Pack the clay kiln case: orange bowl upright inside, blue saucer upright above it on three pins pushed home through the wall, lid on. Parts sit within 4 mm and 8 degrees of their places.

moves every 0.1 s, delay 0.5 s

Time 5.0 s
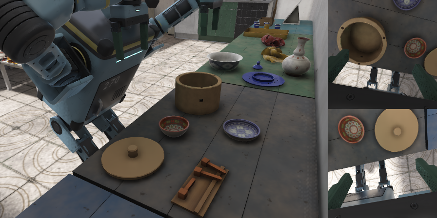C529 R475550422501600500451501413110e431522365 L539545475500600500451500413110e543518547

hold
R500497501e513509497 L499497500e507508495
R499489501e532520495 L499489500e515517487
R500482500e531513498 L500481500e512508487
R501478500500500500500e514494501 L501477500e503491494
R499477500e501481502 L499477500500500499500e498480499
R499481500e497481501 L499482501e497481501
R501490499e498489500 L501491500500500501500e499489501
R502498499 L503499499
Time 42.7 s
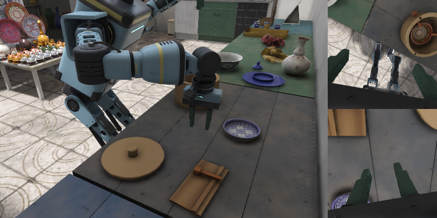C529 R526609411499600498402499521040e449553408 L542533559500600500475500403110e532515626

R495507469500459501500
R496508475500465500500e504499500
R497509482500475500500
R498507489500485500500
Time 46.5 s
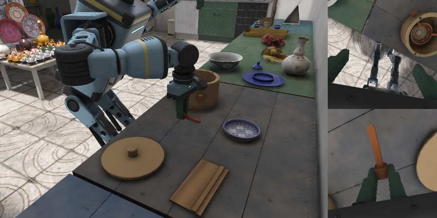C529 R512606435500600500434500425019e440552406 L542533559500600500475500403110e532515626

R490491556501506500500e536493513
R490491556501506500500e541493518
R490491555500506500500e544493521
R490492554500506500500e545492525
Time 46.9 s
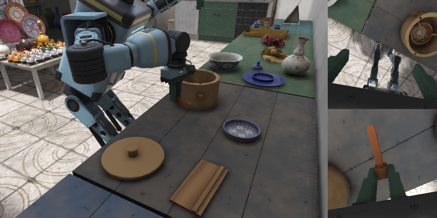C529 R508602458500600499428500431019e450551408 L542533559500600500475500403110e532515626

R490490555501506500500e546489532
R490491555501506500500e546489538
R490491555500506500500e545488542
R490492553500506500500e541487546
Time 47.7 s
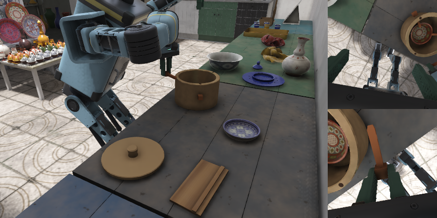C529 R499594506500600499417500444019e488543431 L542533559500600500475500403110e532515626

hold
hold
hold
R499510503500493500500
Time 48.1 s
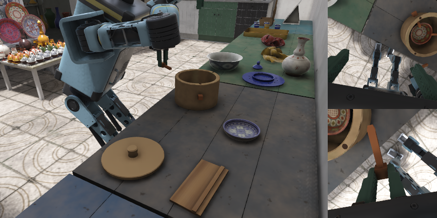C529 R496592524500600500414500449019e499538447 L542533559500600500475500403110e532514626

R498522506500486500500
R496534509500478500500
R495540511500473500500
R497539510500474500500
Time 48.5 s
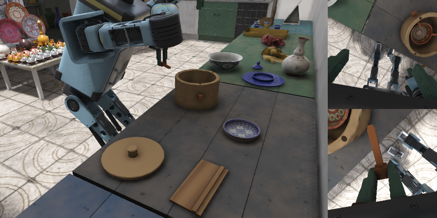C529 R496592525500600500414500450019e500539448 L542533559500600500475500403110e532514626

R500532507500478499500e505517508
R505519502501487500500
R510507496500495500500
R513501493500499500500
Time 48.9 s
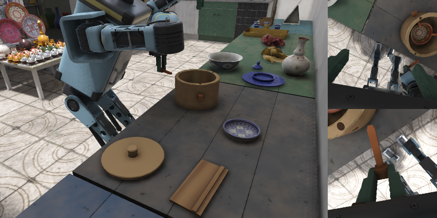C529 R495605528500600500432500426019e503548452 L542533559500600500475500403110e532514626

R513500492
R516500491
R520500489
R522500488
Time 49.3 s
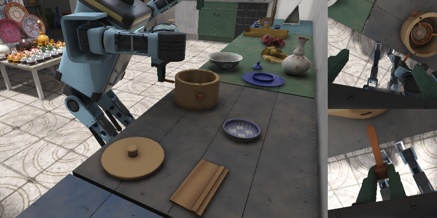C529 R497614529500600500450500414019e504553453 L542533559500600500475500403110e532515626

R521500488
R516499491
R511499494
R506499497
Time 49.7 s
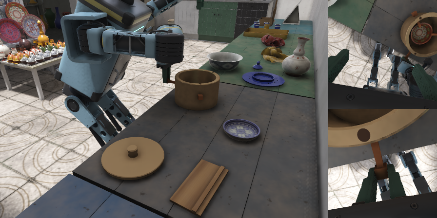C529 R504614525500600500450500414019e502553449 L542533559500600500475500403110e532515626

hold
hold
hold
R500499500500500500521
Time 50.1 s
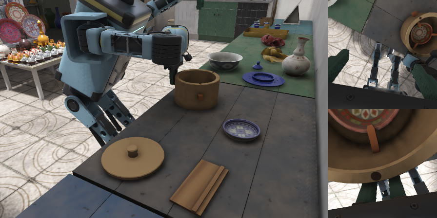C529 R511614521500600500450500414019e500553445 L542533559500600500475500403110e532515626

hold
hold
hold
R497495501
R493484503
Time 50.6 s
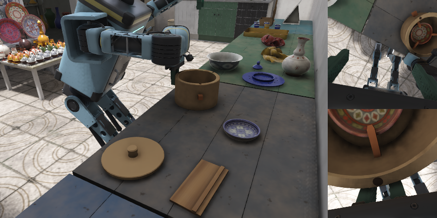C529 R511614521500600500450500414020e500553445 L542533559500600500475500403110e532515626

R493470504500500500540e500478502
R497458501e498472500
R506460491
R518473474
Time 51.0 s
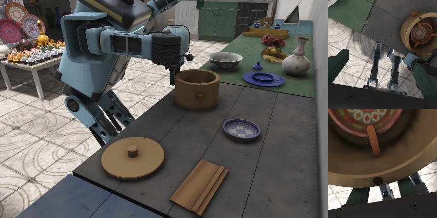C529 R511614521500600500450500414040e500553445 L542533559500600500475500403110e532515626

R528485462
R532494457
R533499456
R533501455
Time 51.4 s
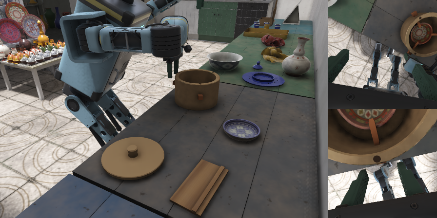C529 R509600522500600500450500413065e499543444 L542533559500600500475500403110e532515626

R533501455
R532501456e487499487
R532500456e490500490
R533500455499500499500e493502493
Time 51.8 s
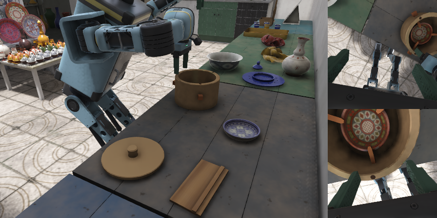C529 R521594505500600501450500414080e490544433 L542533559500600500475500403110e532515626

R533503456e496504496
R532508457e499503499
R530517459
R529523460
